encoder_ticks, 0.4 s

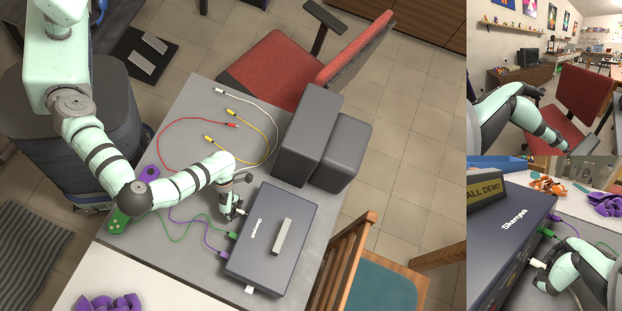R joints 82 84 -92 101 -147 95 -28, 525 -478 31, 52 -8 -85, -53 -81 -25, 2, tips 15 28 91, 15 48 92, 5 37 56. L joints 7 85 18 134 80 -60 113, 480 280 235, 36 -67 -65, -89 -45 -3, 81, tips 13 10 103, 18 -89 104, 3 -89 105. Torso joints 184. Base. Camera 398 -811 1305, 10 38 -92, 99 -13 5
2982,3000,1002,3192,376,3130,1729,2,15,28,91,15,48,92,5,37,56,2131,3016,2253,3573,2955,1368,3338,81,13,10,103,18,-89,104,3,-89,105,184,0,0,2048

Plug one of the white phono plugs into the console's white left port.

2983,2999,1003,3184,378,3129,1723,0,16,37,86,16,40,88,5,37,54,2132,3016,2251,3572,2955,1368,3338,81,13,10,103,18,-89,104,3,-89,105,184,0,0,2048
